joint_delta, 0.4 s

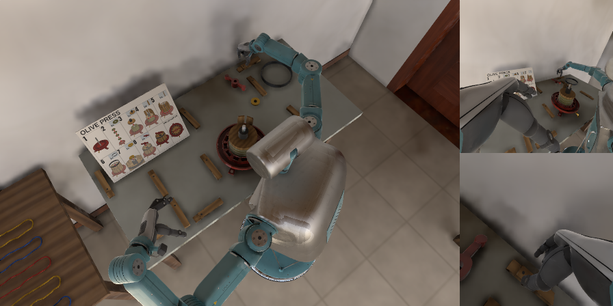R joints 93 74 -78 65 77 -51 19, 602 -624 812, 1 2 -100, 91 -41 0, 30, tips 15 15 124, 15 78 126, 6 43 74. L joints 122 81 -55 95 146 -99 24, 363 324 1165, -41 -58 -71, -82 57 0, 96, tips 15 12 123, 21 -106 124, 4 -106 125. Torso joints 147. Base. Camera 114 457 2107, 20 -39 -90, -88 -48 1

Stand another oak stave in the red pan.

R497492496495481501518499t500500500m500501500 B500500500
